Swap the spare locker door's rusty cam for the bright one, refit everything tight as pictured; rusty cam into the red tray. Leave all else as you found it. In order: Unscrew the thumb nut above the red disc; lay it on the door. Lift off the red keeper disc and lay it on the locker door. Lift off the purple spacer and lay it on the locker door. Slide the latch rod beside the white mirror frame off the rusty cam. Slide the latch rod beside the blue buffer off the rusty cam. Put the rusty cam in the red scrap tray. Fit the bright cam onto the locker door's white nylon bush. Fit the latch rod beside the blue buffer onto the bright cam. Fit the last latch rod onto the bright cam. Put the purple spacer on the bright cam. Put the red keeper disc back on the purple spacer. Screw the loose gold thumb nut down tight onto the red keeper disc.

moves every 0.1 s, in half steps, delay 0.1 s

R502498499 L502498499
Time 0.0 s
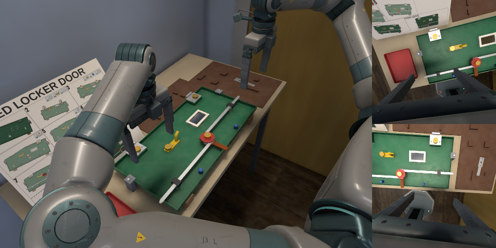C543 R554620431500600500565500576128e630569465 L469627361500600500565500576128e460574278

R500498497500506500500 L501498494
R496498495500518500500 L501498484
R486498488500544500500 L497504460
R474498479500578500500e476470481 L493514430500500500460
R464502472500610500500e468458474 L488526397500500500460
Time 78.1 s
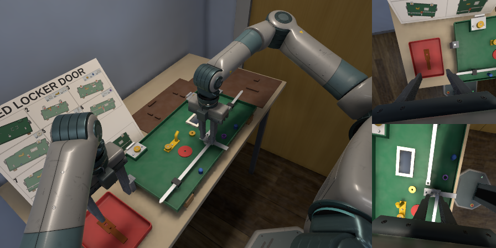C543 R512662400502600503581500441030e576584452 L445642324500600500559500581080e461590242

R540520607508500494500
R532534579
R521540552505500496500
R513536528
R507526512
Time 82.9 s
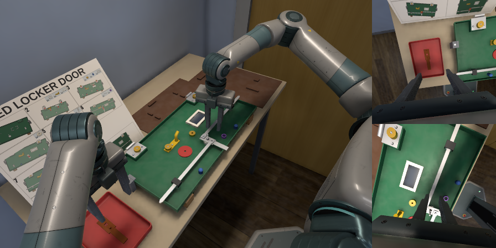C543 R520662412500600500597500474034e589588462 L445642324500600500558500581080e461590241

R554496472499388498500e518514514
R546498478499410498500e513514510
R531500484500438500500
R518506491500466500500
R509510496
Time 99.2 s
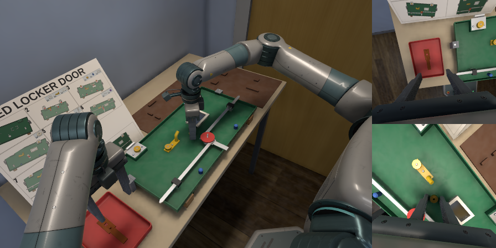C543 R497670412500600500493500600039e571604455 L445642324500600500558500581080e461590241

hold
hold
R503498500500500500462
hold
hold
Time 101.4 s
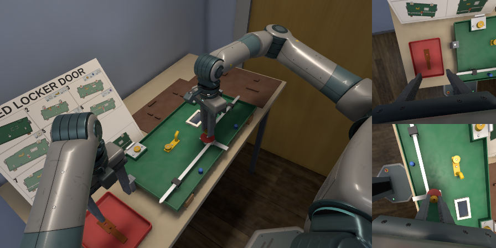C543 R511657401500600500445500583025e576597457 L445642324500600500558500581080e461590242

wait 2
R503508500
R503516500
R503524500
R503526500
hold
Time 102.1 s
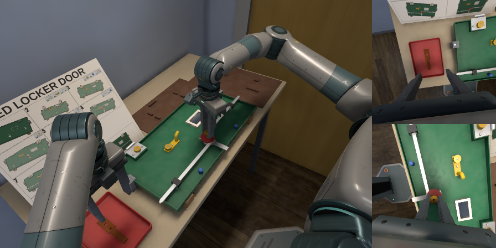C543 R511659401500600499445501583025e575599457 L445642324500600500558500581080e461590241

R503510500
hold
hold
R503502500500548500500
R503502500500594500500
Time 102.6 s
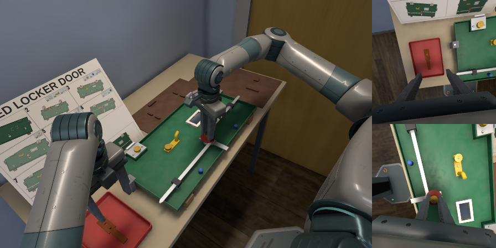C543 R511662402500600500445500584025e575600457 L445642324500600500559500581080e461590241

R503502500500634500500e502478496
R503502500500650500500
R503500500502656499500
R503500500502658499500
R503500500502660499500
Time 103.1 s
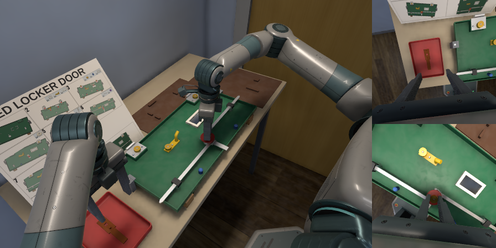C543 R511662402500600500540500592025e576595457 L445642324500600500558500581080e461590242

R503500500502658499500e501468492
R503500500502658499500
R503500500502658499500
R503500500502658499500
R503500500502658499500
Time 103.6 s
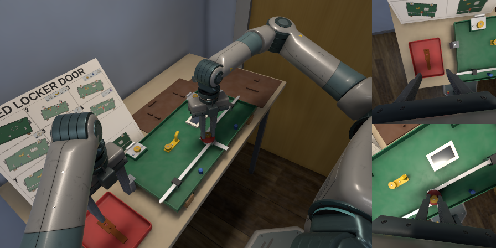C543 R511662401500600500600500509025e577589455 L445642324500600500558500581080e461590242

R503500500500658500500e502466489
R503500500500658500500
R503500500500658500500
R503500500500658500500e501462484
R504500499500658500500
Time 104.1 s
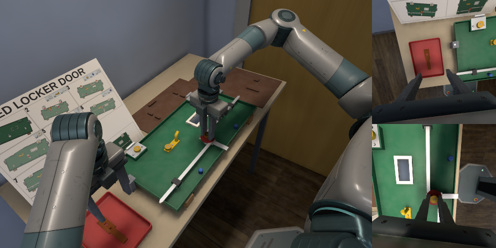C543 R511662402500600500556500417025e578582453 L445642324500600500558500581080e461590242

R504500499500660500500
R504500499500662500500e502458479
R504500499500666500500
R504500499500666500500
R504500499500666500500e498452471
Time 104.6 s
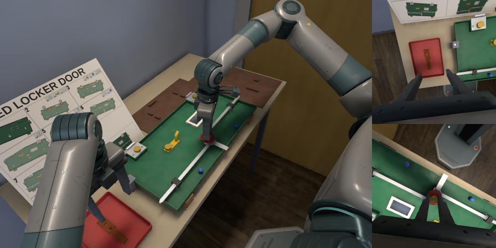C543 R511662402500600500451500413025e579573449 L445642324500600500558500581080e461590242

R504500499500666500500
R504500499500666500500
R504500499500666500500e497446460
R504500499500666500500
R504500499500650500500
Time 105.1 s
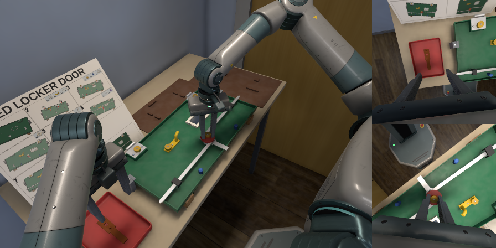C543 R511662402500600500400500494025e579565444 L445642324500600500558500581080e461590242

R504498499500606500500
hold
R503498500500524500500
hold
hold
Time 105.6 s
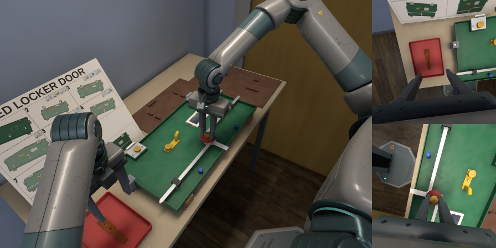C543 R511662402499600500413500549025e579558439 L445642324500600500558500581080e461590242

hold
R503498500500500500513
hold
hold
hold
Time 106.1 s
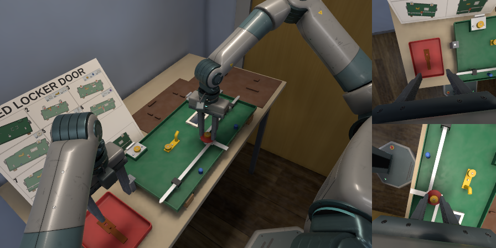C543 R511662402500600500413500550038e579558439 L445642324500600500559500581080e461590242

R502500499500486500500
R503500498500440500500
R503500500500394500500
R503498500500358500500
R503498500500342500500e496556538
R503498500500338500500
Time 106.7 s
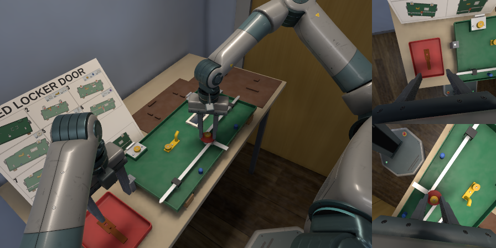C543 R511662401500600500400500508038e579563443 L445642324500600500558500581080e461590242

R503498500500336500500
R503498500500334500500
R503498500498334501500
R503500500498334501500e494552525
R503500500500334500500
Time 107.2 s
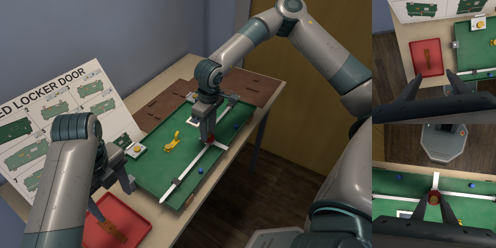C543 R511662401500600500458500409038e578576450 L445642324500600500558500581080e461590242

R503498500500336500500
R502498499500340500500
R503498500500342500500e494544515
R503498500500342500500
R503498500500342500500
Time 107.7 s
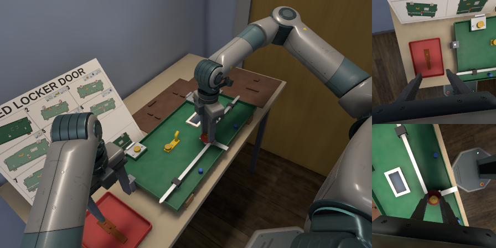C543 R511662401500600500553500415038e578582453 L445642324500600500558500581080e461590241

R502498499500342500500e493540510
R503500500500342500500
R503500500499342498500e493534508
R503498500500342500500
R503498500500342500500
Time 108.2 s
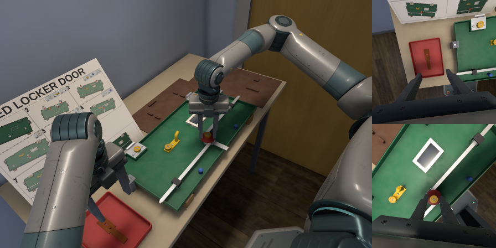C543 R511662401500600500599500516038e577591456 L445642324500600500559500581080e461590242

R503498500500342500500
R503500500500342500500e491530502
R503500500500342500500
R503498500500342500500
R503498500500354500500
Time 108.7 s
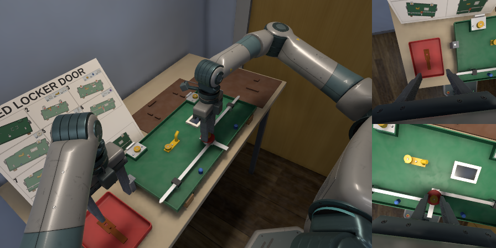C543 R511662401500600500534500594038e576597457 L445642324500600500558500581080e461590241

R503498500500376500500
R503498500500410500500e494514499
R502498499500446500500
R502498499500474500462
hold
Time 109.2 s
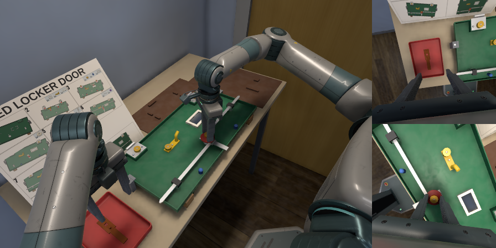C543 R511662402500600500467500595038e575600457 L445642324500600500558500581080e461590242

hold
hold
R503498500500526500500
R503498500500570500500
R503498500500614500500
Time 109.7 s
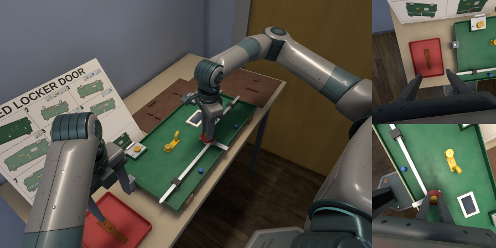C543 R511662402500600500469500595024e575599457 L445642324500600500559500581080e461590242

R503498500500642500500e502478496
R503498500500652500500
R503500500500656500500
R503500500500658500500e502470493
R503500500502658499500
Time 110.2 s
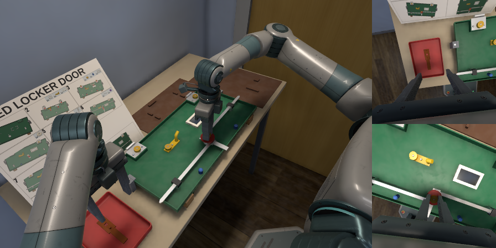C543 R511662402500600500559500581024e576595456 L445642324500600500558500581080e461590241

R503500500502658499500
R503500500502658499500
R503500500500658500500e503468490
R503500500500658500500
R503500500500658500500
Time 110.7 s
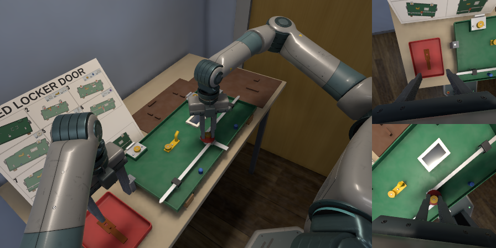C543 R511662402500600500599500487024e577588455 L445642324500600500558500581080e461590242

R503500500500658500500
R504500499500658500500e502462486
R504500499500658500500
R504500499500658500500
R504500499500660500500
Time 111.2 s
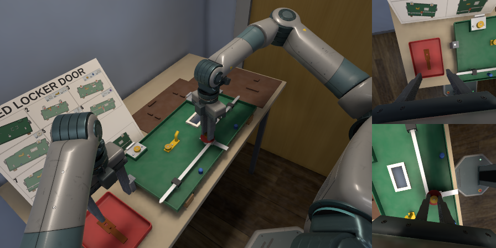C543 R511662402500600500537500407024e578580452 L445642324500600500559500581080e461590242

R504500499500662500500e499458478
R504500499500664500500
R504500499500666500500
R503500500500666500500e500450470
R503500500500666500500
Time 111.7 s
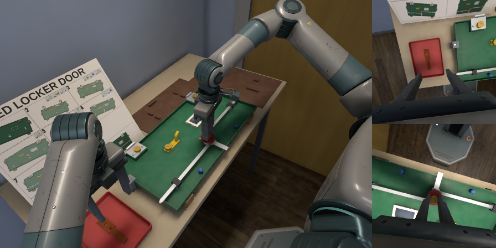C543 R511662402500600500443499418024e579573449 L445642324500600500558500581080e461590242

R504500499500666500500
R504500499500666500500
R504500499500666500500
R504500499499664498500e493444448
R503500500499630498500
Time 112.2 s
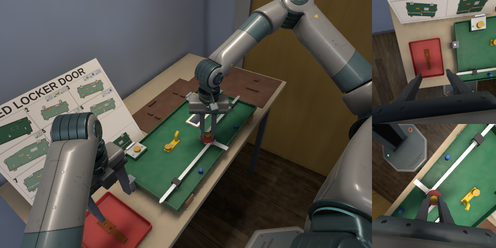C543 R511662402499600500404499527024e579560441 L445642324500600500558500581080e461590242

R503500500502582499500
hold
hold
R503500500500504500500
hold
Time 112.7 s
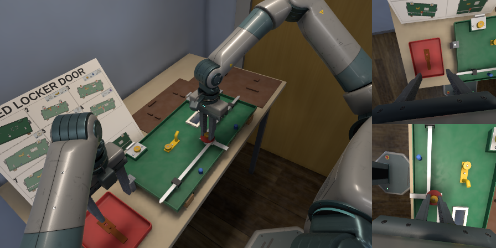C543 R511662402500600500426500567024e579556436 L445642324500600500558500581080e461590242

R503500500500500500514
hold
hold
hold
R502498499500498500500
R502498499500464500500
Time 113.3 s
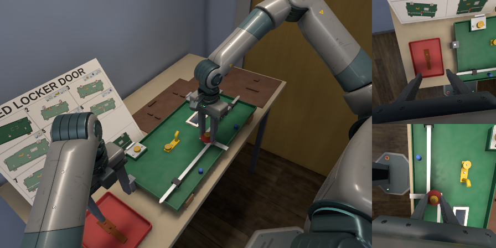C543 R511662402500600500427500568038e579556436 L445642324500600500558500581080e461590242

R503498500500416500500
R503498500498372501500
R504498502498348501500
R503498500498338501500
R503498500500336500500
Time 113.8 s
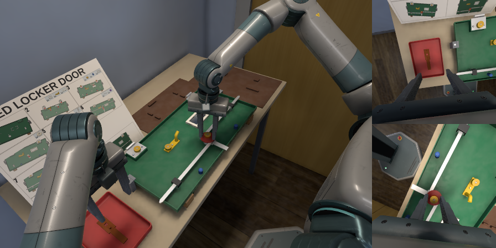C543 R511662401500600500402500519038e579562442 L445642324500600500558500581080e461590242

R503498500500334500500
R503498500500334500500e493554530
R503498500498334501500
R503498500498334501500
R503500500500336500500
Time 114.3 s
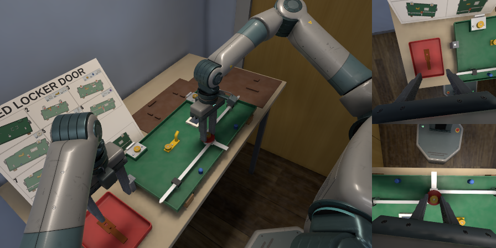C543 R511662401500600500449500414038e578575450 L445642324500600500559500581080e461590242

R503500500500338500500e493546518
R503498500500340500500
R503498500498342501500
R503498500498342501500
R503500500500342500500e493538510
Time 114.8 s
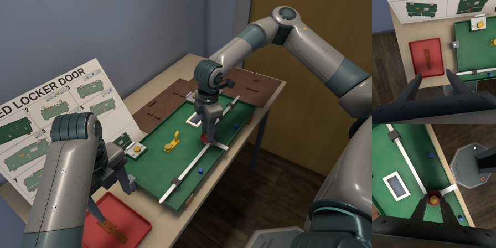C543 R511662401500600500553500415038e578584454 L445642323500600500558500581080e461590241

R502500499500342500500
R502498499500342500500
R502498499500342500500
R503498500500342500500e495532506
R503498500500342500500
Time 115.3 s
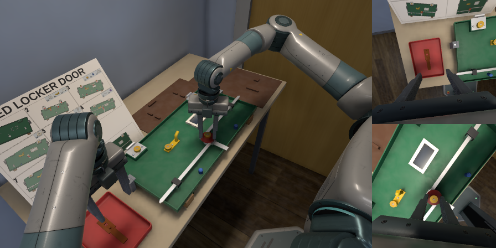C543 R511662401500600500600500505038e577591456 L445642324500600500558500581080e461590241

R503498500500342500500
R503498500500342500500
R503498500500342500500e492530503
R503498500500342500500
R503498500500342500500
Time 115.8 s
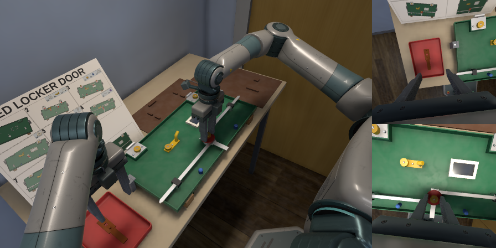C543 R511662401500600500553500585038e576596456 L445642324500600500558500581080e461590242

R503500500500352500500
R503500500500392500500
R503500500500436500462
hold
hold
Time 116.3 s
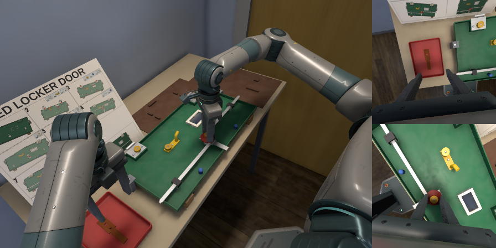C543 R511662402500600500468500595024e575601457 L445642324500600500558500581080e461590242

hold
R503498500500508500500
R503498500500548500500e500486497
R503498500500594500500
R503498500500630500500
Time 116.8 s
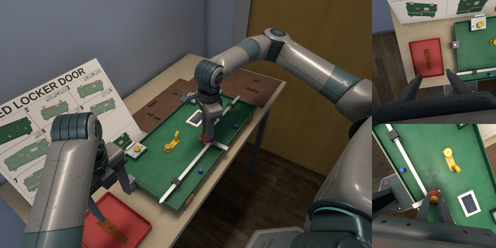C543 R511662402500600500477500597023e575599457 L445642324500600500558500581080e461590241

R503498500500648500500
R503498500500654500500e500474493
R503498500502658499500
R503498500502658499500
R503498500502658499500e501470492
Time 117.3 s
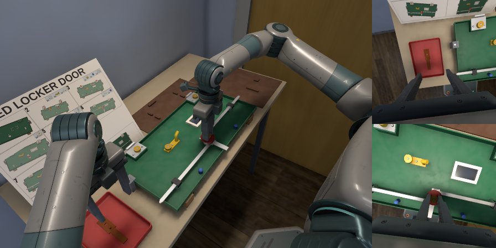C543 R511662402500600500569500572023e576594456 L445642324500600500558500581080e461590242

R503498500502658499500
R503498500503658500500
R503498500502658499500e502464489
R503498500502658499500
R503498500500658500500
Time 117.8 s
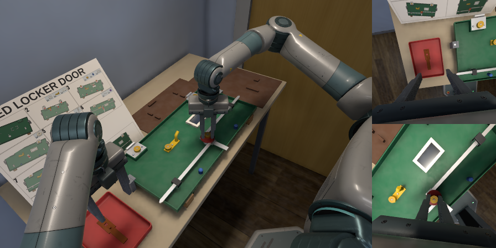C543 R511662402500600500597500475023e577587455 L445642324500600500558500581080e461590242

R503498500500658500500
R503498500500658500500
R504498499502658499500e501460484
R504498499502660499500
R504498499502662499500
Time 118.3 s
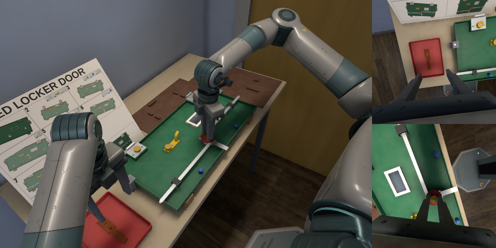C543 R511662402500600500535500406023e578582453 L445642324500600500558500581080e461590242

R504500499500664500500e500456477
R504500499500664500500
R504500499500664500500
R504500499502666499500
R504500499502666499500e498448467
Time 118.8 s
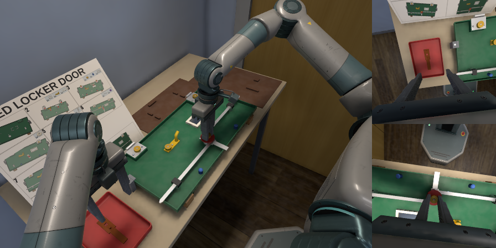C543 R511662402500600499432499426023e579573449 L445642324500600500558500581080e461590242

R504500499502666499500
R504500499502666499500
R504500499502666499500
R504500499500652500500
R503500500500606500500e495462464
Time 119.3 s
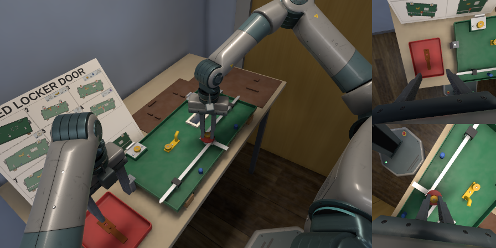C543 R511662402499600500408500539023e579560441 L445642324500600500558500581080e461590242

R503500500500560500500
hold
hold
hold
hold
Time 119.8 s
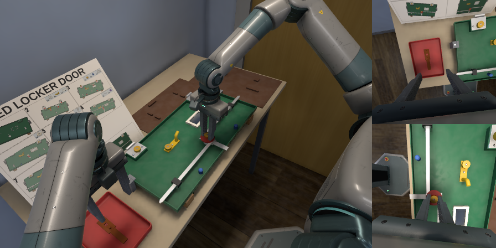C543 R511662402499600500428500570023e579557437 L445642324500600500558500581080e461590242

R503500500500498500515
hold
hold
hold
R502496499500486500500
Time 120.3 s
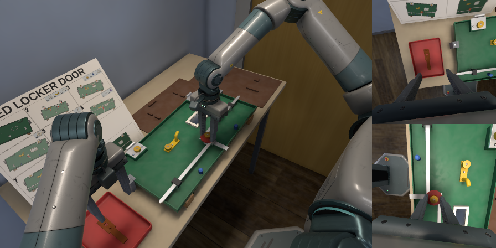C543 R511662402500600500428500569038e579557438 L445642324500600500559500581080e461590242

R502496499500440500500
R503498500500394500500
R504498502500358500500
R504500502500342500500
R503498500500336500500
